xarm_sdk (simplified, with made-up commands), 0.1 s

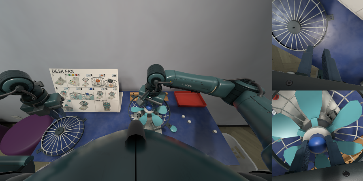R 364 -71 974, -1 0 -100, 46 89 -1, 31. L 309 360 991, -1 1 -100, 33 -95 -1, 19. Base. Head 0 48. Camera 108 0 1387, 67 0 -74, 0 -100 0
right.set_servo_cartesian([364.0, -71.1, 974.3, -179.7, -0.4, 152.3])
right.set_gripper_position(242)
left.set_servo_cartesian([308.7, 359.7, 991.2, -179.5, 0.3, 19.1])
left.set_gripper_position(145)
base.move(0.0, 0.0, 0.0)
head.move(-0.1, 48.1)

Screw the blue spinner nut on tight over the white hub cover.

right.set_servo_cartesian([364.1, -71.2, 974.4, -179.7, -0.4, 151.8])
right.set_gripper_position(366)
left.set_servo_cartesian([305.7, 366.7, 983.2, -179.5, 0.3, 19.1])
left.set_gripper_position(454)
base.move(0.1, 0.1, 0.0)
